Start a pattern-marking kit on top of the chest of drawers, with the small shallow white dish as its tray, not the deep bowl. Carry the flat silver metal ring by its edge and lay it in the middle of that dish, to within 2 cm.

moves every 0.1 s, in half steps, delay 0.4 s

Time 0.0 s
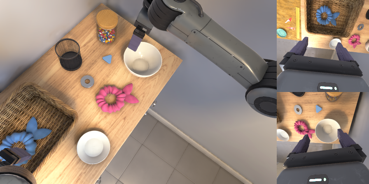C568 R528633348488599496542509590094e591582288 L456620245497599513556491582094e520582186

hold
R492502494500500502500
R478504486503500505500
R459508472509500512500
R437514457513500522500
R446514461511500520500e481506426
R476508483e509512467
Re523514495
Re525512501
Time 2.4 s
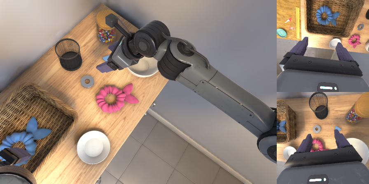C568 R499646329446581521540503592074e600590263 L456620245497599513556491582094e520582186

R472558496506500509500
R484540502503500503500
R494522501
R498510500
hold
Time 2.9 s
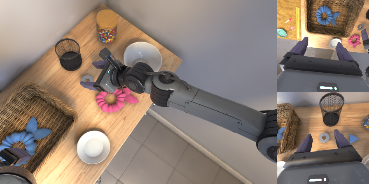C568 R487664324430565530539500592074e596588266 L456620245497599513556491582094e520582186

R500500500
hold
R498508500e488494501
R491520506e468484513
R485530506e458476530
R487538507e455468547
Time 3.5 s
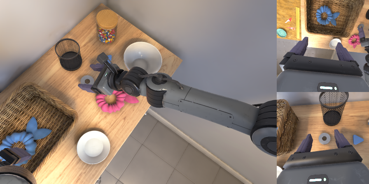C568 R486667324430565530539500592074e594587268 L456620245497599513556491582094e520582186

R495536505500500500464e455464553
R498524502e464466547
R500512498
R502506500
R500502500
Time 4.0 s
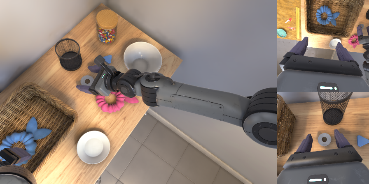C568 R484674325430565530539500592074e583580278 L456620245497599513556491582094e520582186

hold
hold
hold
hold
hold
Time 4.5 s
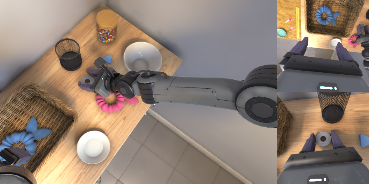C568 R484676325430565530539500592050e579576282 L456620245497599513556491582094e520582186

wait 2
R502488498e531532466
R505474495e553550443
R512462483500498500500
R524452480502498500500
R533452472500496498500e573538440
R539458446499490494500e577532450
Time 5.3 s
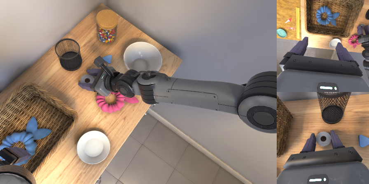C568 R484674324430565529539500592050e585582276 L456620245497599513556491582094e520582186

R542464423500484490500e579526449
R539476401497478488500e567518450
R531486394497476486500e550510458
R519492393497476486500e539504473
R508498391497476486500e524502480
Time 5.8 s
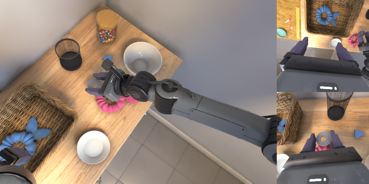C568 R494663311432569523531499595050e606591259 L456620245497599513556491582094e520581186

R498502392497476486500e512502489
R490506392497480488500e500500498
R481512408498486492500e488498503
R475516428499492494500e477496505
R480518455500496498500e477498507
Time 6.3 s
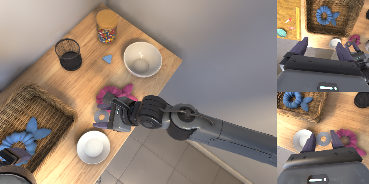C568 R499661281439579506509499600050e615593251 L456620245497599513556491582094e520582186

R487518480e484498512
R496512493e492500510
R498502498e497500503
hold
R500500500
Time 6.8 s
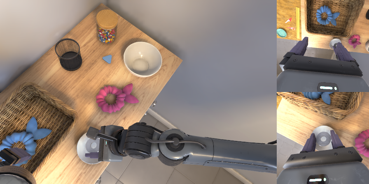C568 R494666264442581501501500600050e611592253 L456620245497599513556491582094e520581186

hold
R500508500
R500520500
R500528500
R500528500e491500514
R500522502e493502516
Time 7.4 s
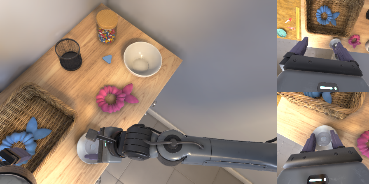C568 R494666264442581501501500600050e611592253 L456620245497599513556491582094e520581186

R501514504e496500509
hold
hold
R500500500
hold
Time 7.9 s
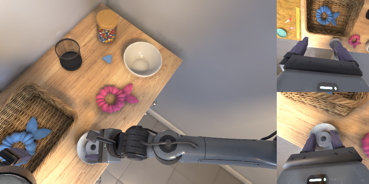C568 R494673264442581501501500600050e608592256 L456620245497599513556491582094e520582186

R500500500500500500510
R500500500500500500504
hold
hold
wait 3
R500490500
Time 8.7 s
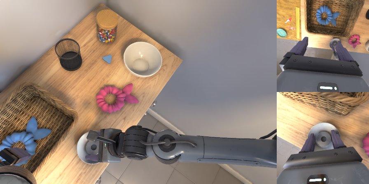C568 R494673264442581501501500600056e608592256 L456620245497599513556491582094e520582186

R502478500e509502486
R504462499
R508446498498500502540
R516432500500500510500e546504469
R525424501500500516500e561502460
R533426499500500518500e564500459
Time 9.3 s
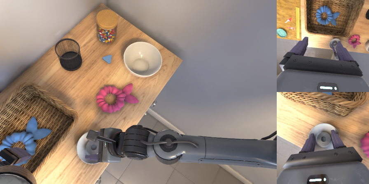C568 R494670264442581501501500600054e610592253 L456620245497599513556491582094e520582186

R535436502502500518500e561498463
R529454500501500514500
R520472499
R508488500
R502498500
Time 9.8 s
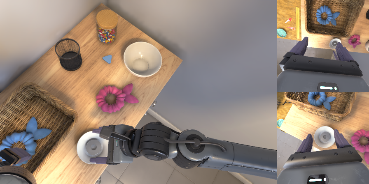C568 R500651264432574501501500600086e626593244 L456620245497599513556491582094e520582186

hold
R500500500
hold
hold
hold
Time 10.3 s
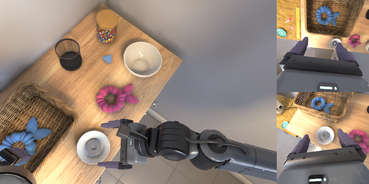C568 R504646264429571501501500600094e630592242 L456620245497599513556491582094e520582186

hold
hold
hold
hold
hold
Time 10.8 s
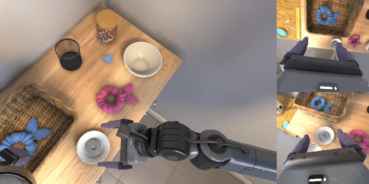C568 R504646264429571501501500600094e630592242 L456620245497599513556491582094e520582186

hold
hold
hold
hold
hold
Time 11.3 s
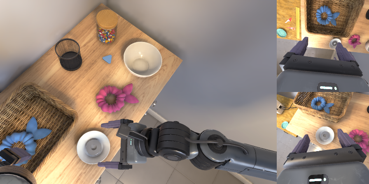C568 R504646264429571501501500600094e630592242 L456620245497599513556491582094e520582186

done
